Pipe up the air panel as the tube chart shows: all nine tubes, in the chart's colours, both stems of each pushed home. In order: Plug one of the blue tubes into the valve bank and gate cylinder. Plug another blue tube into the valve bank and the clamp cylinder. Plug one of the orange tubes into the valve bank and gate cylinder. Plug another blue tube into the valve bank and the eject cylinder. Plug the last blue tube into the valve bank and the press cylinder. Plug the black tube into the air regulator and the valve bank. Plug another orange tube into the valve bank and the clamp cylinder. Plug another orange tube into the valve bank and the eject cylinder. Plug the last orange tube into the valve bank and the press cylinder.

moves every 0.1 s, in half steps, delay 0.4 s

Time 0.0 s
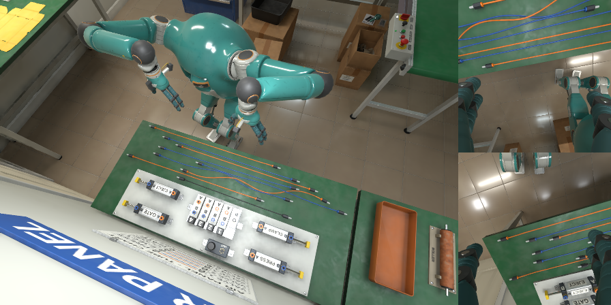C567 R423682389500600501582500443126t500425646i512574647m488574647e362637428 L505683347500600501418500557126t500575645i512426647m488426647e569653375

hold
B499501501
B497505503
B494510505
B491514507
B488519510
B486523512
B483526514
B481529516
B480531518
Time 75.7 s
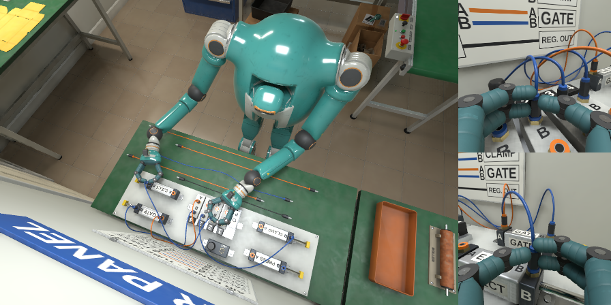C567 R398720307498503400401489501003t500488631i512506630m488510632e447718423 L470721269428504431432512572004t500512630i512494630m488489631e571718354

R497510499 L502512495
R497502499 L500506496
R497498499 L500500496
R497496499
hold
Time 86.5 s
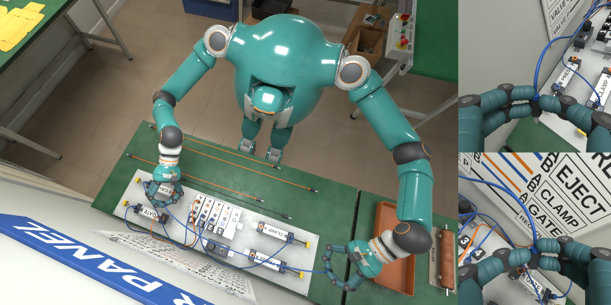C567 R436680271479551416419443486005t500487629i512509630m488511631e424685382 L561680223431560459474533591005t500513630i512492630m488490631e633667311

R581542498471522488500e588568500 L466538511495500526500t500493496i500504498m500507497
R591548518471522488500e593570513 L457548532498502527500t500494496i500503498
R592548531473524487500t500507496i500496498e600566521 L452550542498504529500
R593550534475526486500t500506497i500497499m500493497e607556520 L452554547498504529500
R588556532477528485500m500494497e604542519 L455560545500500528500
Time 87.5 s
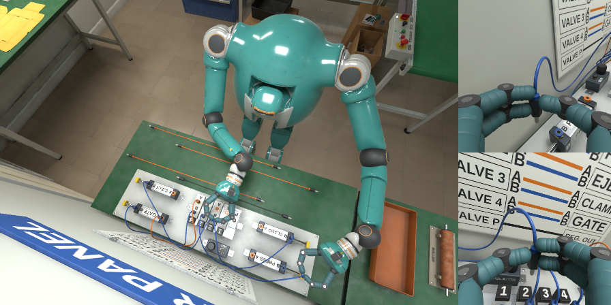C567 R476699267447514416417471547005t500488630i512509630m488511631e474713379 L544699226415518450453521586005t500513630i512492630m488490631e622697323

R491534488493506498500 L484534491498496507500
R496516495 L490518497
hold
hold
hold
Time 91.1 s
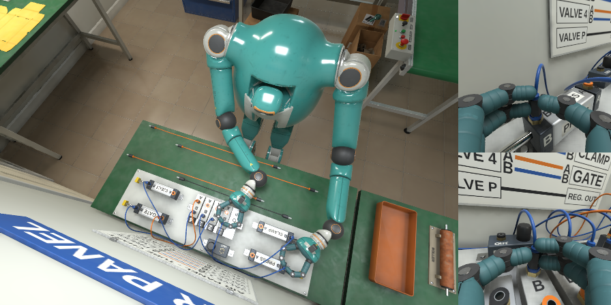C567 R478722265434507425425482564004t500489630i512508630m488511632e484712376 L536721226417506444445514582003t500512631i512494630m488490632e605710330

R498504501t500517487i500488492m500483490 L502502499500500500500t500482487i500511493m500517490
R500506500t500507493i500497497m500493495 L502506499t500492493i500502497m500507494
Rt500496499i500507500m500504498 Lt500503497i500490500m500495498
R500508500502500499500t500491501i500511501m500508499 L501506502501500497500t500508499i500487501m500491499
Rt500490501i500512501m500509500 L501506502t500509499i500487501m500490499
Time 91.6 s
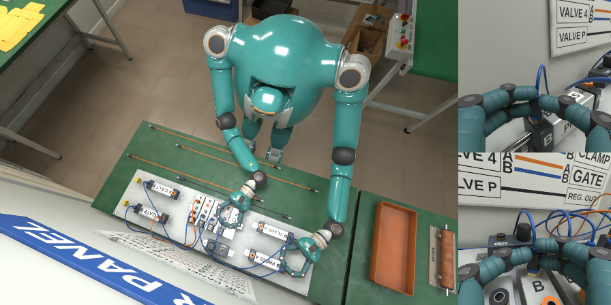C567 R478721265434506425425482564003t500489630i512508630m488511632e484712376 L537721226417506444445514582003t500512631i512495630m488490632e605710331

R501504504t500493500i500508501 L504508505t500506501i500492501m500493500
R513492516504496500500t500498499i500503500m500503500 L518494512503502497500t500502500i500497500m500497500
R522474530509490501500 L531474520502506493500
R521446532517480504500i500499500m500499500e472524539 L532446522500514485500
R511424528520474507500e459520533 L525426520500520478500m500501500
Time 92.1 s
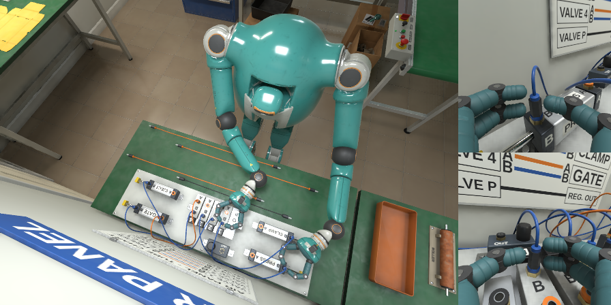C567 R478722265434507425425482564023t500479630i512519631m488519631e485711376 L537721226417507444445514582023t500521629i512481631m488481630e605709331

R496422527523472508500e454512525 L518420523499524475500
R480438531525476509500e451506517 L512436530502524471500
R465454537527478509500e444502516 L508452538503522469500
R454476542531480507500e438498518 L503476546505522468500
R447490545533482508500e436494517 L500490549507520469500
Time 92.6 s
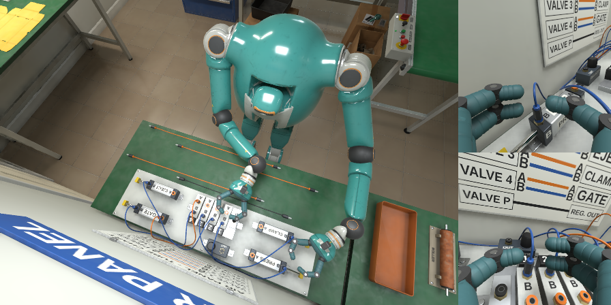C567 R482707273449517416416471545022t500479629i512519631m488519631e477716384 L544706232413520456460522589023t500521629i512480630m488481630e623701327

R442494544532484511500e433490515 L500492549505518470500
R442500544534482510500e433486515 L499498552505516468500e528452485
R446498543533482508500e436482512 L498496550505516468500
R446496543532482509500e437476510 L499494548505514468500
R448502542532482509500e439474509 L499500546505512470500
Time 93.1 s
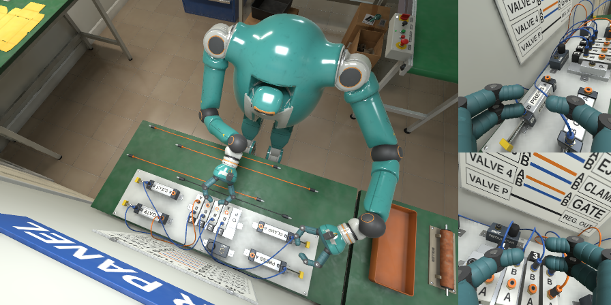C567 R470699284463538415413454518022t500479629i512519631m488519631e460715389 L545698245416547473484526595023t500521629i512480630m488481630e634686322

R451504539534482510500 L498504544504512471500
R456508535534482510500 L498510539504512471500
R460516531533482508500 L497518531504510473500
R465526526533482507500 L497524525502508473500
R468532523532480505500 L497532520502506473500
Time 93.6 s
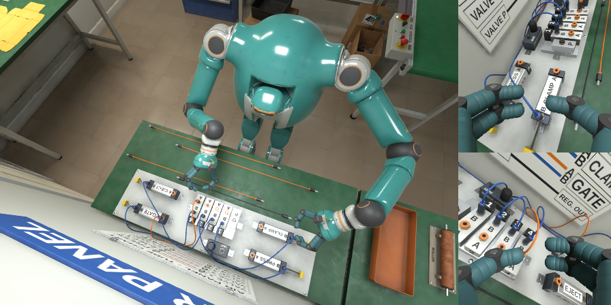C567 R456699296473559424417446487022t500479629i512519631m488519631e443709392 L545698258430570485503524597023t500521629i512480630m488481630e638675318

R472536522534480504500 L498536518502504473500
R474536521534480504500 L498538516502504473500
R471536520532480505500 L498540516500506472500
R471538520531480503500 L498540516500506472500
R473538519533480502500 L498538516501504474500
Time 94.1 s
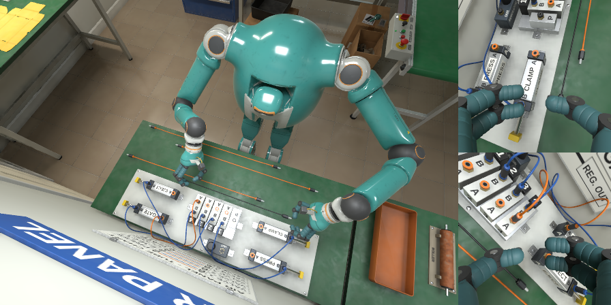C567 R447706304481579441426449456022t500479629i512519631m488519631e433703394 L545706265450586491515519597023t500521629i512480630m488481630e634671313

R472538522533480502500 L498540516501504474500
R474538521532480500500e471466498 L496540517501504474500
R473540519532478500500e466458496 L497542514501504474500
R474540517530478501500e469456493 L497542514500506472500
R479548517530478501500e479464489 L497548514502506471500
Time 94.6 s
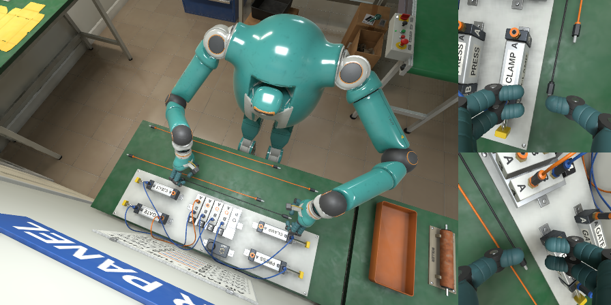C567 R440716310488593465438465429022t500479629i512519631m488519631e427698394 L545717270473596493524514596023t500521629i512480630m488481630e626671309

R480548514530478501500e491476482 L497548510501504474500
R485548510528482500500 L497550508501506476500
R490542508522486500500 L498544507503506480500
R495524504511490502500 L500524504
L501508502
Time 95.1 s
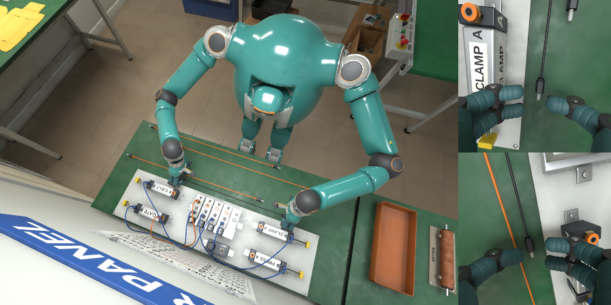C567 R433728316492599492455489411022t500479629i512519631m488519631e421688391 L545729273497600494531506595023t500521629i512480630m488481630e615673306

R500500500500500500500
hold
R500502500498500501500 L498502501497500499500
R501510504491498504500 L500510504490500502500
R502518506483496507500 L503516507483500507500
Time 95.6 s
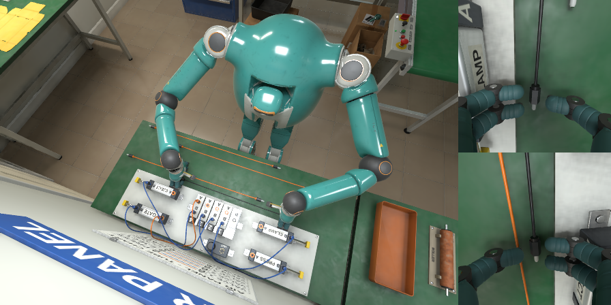C567 R432734317492600501462498408022t500479629i512519631m488519631e422687388 L545735274506600495534502594023t500521629i512480630m488481630e610675305

R502520506483494507500 L505520507483500507500
R501516504487496505500 L502518506489500504500
R501514504496498500500 L500514504
R502512506501500497500 L502510506502500499500
R504506511507500497500 L504506509507502497500
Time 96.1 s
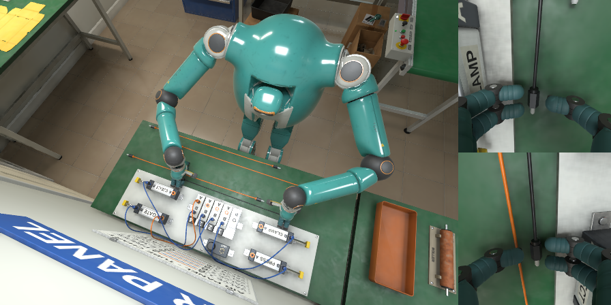C567 R432737318488599492465488407022t500479629i512519631m488519631e421690394 L546738275503599485534513593023t500521629i512480630m488481630e614677307

R507502517512500497500 L505502513513502495500
R507500519513500495500 L505500517513500495500
R508500520513500495500 L504498516511498496500
R508500520509500496500 L506500515511500496500
R507500517507500497500 L505500513509500496500
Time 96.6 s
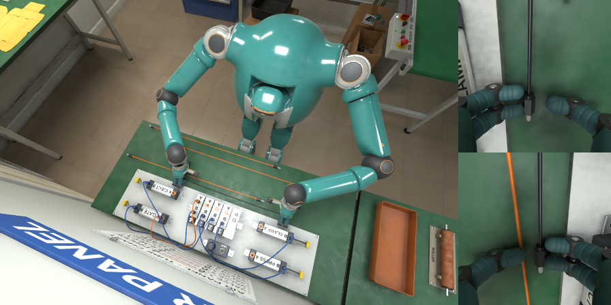C567 R433739320489599494465491407022t500480629i512519631m488519631e421691395 L546740277505599489535509593023t500521629i512480630m488481630e614678307

R502500510506500498500
hold
L500500500
hold
hold
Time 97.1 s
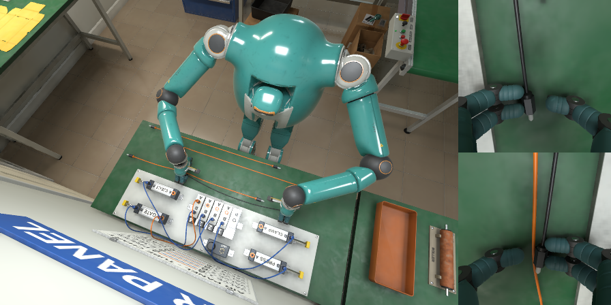C567 R435739325493600502465500406022t500480629i512519631m488519631e421691395 L548740281508600497534500594023t500521629i512480630m488481630e613678307

hold
hold
hold
R497500493500510500500 L499500496501490502500
R496500484500520500500 L494502491503480501500
R495502483501522502500 L494504491503478501500
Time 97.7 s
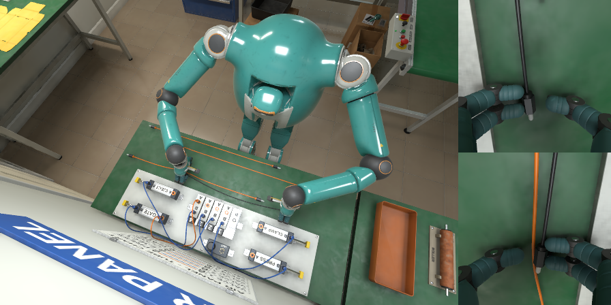C567 R435739325493600503465500406022t500480629i512519631m488519631e421691395 L548740281508600497534500594023t500521629i512480630m488481630e613678307

R494504485501518502500 L495502493500484500500
L499502496500490500500
hold
R499502498t500501500
hold
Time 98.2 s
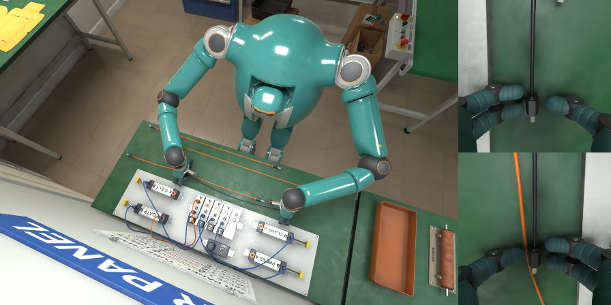C567 R434740322493600504453500412022t500480629i512519631m488519631e423691392 L547741280507600499522499598023t500521629i512480630m488481630e612679307

Ri500496500m500496500 Lt500496500i500504500m500504500
Ri500495500m500495500 Lt500495500i500505500m500505500
Ri500495500m500495500 Li500505500
Ri500495500m500495500 Lt500497500i500505500m500505500
Ri500495500m500495500 Lt500497500i500505500m500505500
Rt500506498i500497498m500497498 Lt500497500i500504500
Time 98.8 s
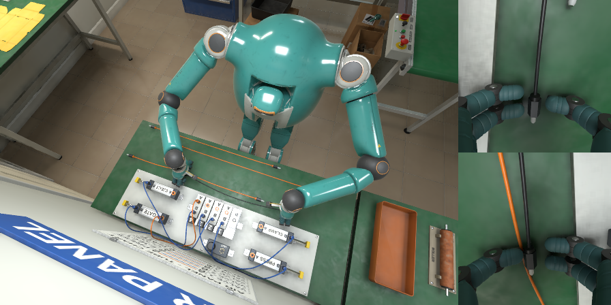C567 R434740322493600504451500413021t500479629i512518631m488517631e423691391 L547741279507600499519499598019t500519629i512482630m488483630e611679307

Rt500504500i500498500m500498500 Lt500499499i500502499m500502499
Rt500506498i500497499m500497499 Lt500499498
Rt500510495i500491496m500492496 Lt500497498i500502499m500504498
Rt500504499i500498499m500498499 Lm500503499
R500500500t500503500i500499500m500498500
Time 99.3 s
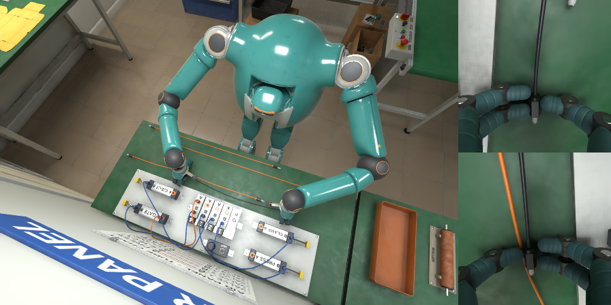C567 R434740322493600504451500413013t500481629i512511630m488510630e423691391 L547741279507600499519499598009t500515630i512489630m488488631e611679307

R500492500t500504499i500499500m500497499e494490500 L500492500m500503499
R500484500i500498500m500496499e489482498 L500484500
R501476497t500505498i500497499m500495498e483474496 L497476499t500497499i500502499m500503499
R506474498i500496499e483470494 L496474501i500503499m500504499
R504482499t500506497i500496498m500494497e490480495 L496482500t500496498
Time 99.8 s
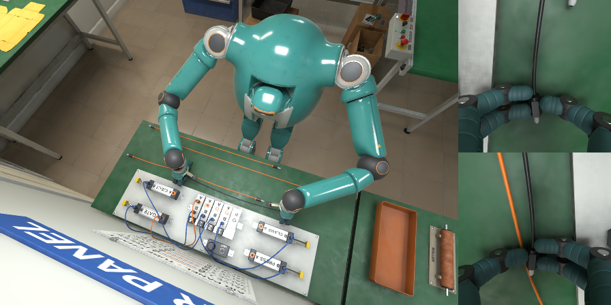C567 R434740322493600504451500413007t500485629i512508629m488509630e422690391 L547741279507600499519499598008t500514629i512490630m488489630e611679307

Rt500507497i500495498m500493497e496492500 L497492499t500495498i500504499m500505498
Rt500506498i500496498m500494498 Li500504498
Rt500505498
Ri500497499m500495498 Li500503499
R499494498499502498500 L501496497
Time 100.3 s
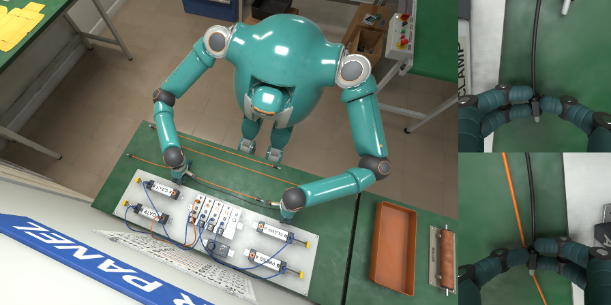C567 R434734321493600504451500413006t500485629i512508630m488509631e419685390 L546735279507600499519500598007t500514629i512490630m488490631e611677306

R500474489492506497500t500507496i500495497m500493496 L498476490498500507500t500494497i500504498m500505498
R503448480485510495500t500509495i500494496m500492495 L493450483498498516500
R505424470479516495500e481464495 L491424476497496525500
R507408463475522497500e479456491 L489408468496494529500e533462496
R506400461473524498500e489464487 L488402464497494531500
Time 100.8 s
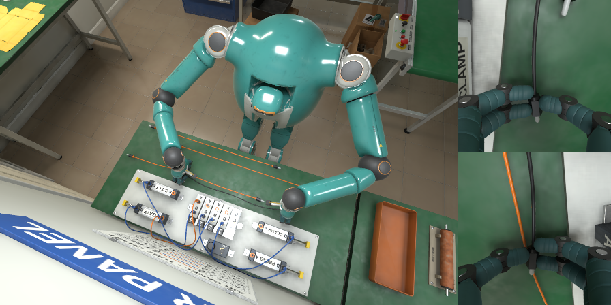C567 R434733321494600503450500413006t500485630i512507631m488509631e419684390 L546734279507600499519500598006t500513629i512491630m488490631e612676306

R507400458473524498500 L488402464496496534500
R505408459473524498500 L488408464495496532500
R506408455471524498500 L487410460493496533500
R506416450470526499500 L482418455493496533500
R506428444470526499500 L483432451493494533500
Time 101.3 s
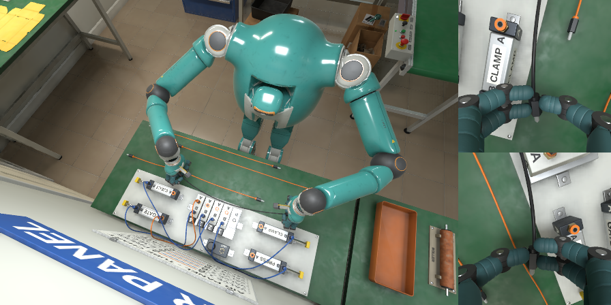C567 R436710311495598482435483426005t500486630i512507631m488509631e415676387 L542711271482598495514507599006t500513630i512491630m488490631e620668305

R505446436471524498500 L478448444493492531500
R504458428471524498500 L475460437492492529500
R503470419470522499500 L470470428490492530500
R501478416468522500500 L470478424490490530500i500505498m500506497
R503484415468522500500 L468482424489490528500t500493496i500505497m500507497
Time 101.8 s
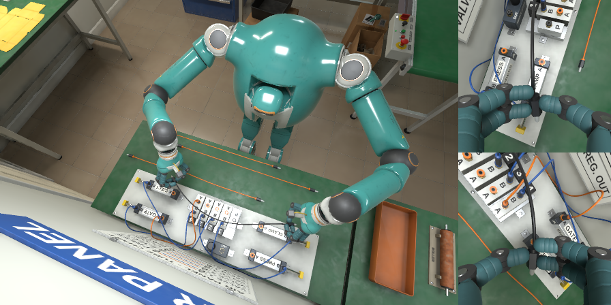C567 R437688297489590458420467450005t500486630i512507631m488509631e418671380 L537689259454588488506516598006t500513630i512491630m488490631e621665305

R507484418468522500500 L466484425489490528500t500492496i500506497
R514488426467520498500 L462490431489490528500t500492495m500508496
R525496437465518499500 L458498443491490527500
R545510455464516497500 L449508462494492528500
R568522476466514494500 L438520484495496530500
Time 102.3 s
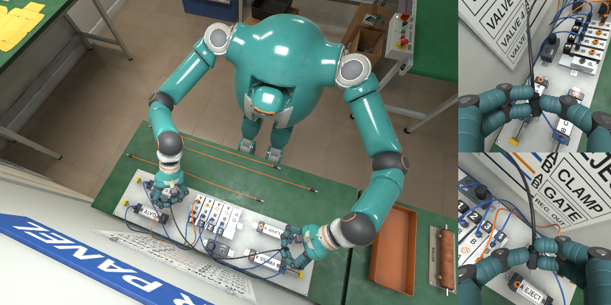C567 R438681274479575438412458479005t500486630i512507631m488509631e426672370 L528682239433571477492524597006t500513630i512491631m488490631e613668303

R584530499465510492500 L433532505496500529500
R595538517467506492500 L431538521498502529500
R599542528467500492500 L431542531498502527500t500493496m500507497
R596542531466496490500e541574540 L432542535499502526500i500504497m500506497
R595544534467494487500e540570547 L435542536499500526500t500494496
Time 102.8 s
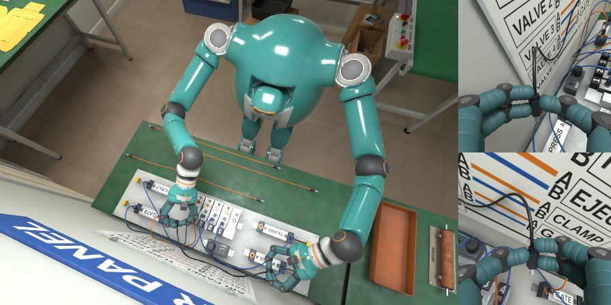C567 R449682261470554422409459507005t500486630i512507631m488509631e437684367 L514684228419550469480526595006t500513630i512491631m488490631e602677304

R593546534467490487500e542568552 L435546536499498524500
R585554531468486485500e539566560 L438554533501494523500
R571560522470484484500e537558563 L444560526500490522500
R550568508473486485500e537548556 L453568516499488520500
R532572494476490488500 L460570507500486517500
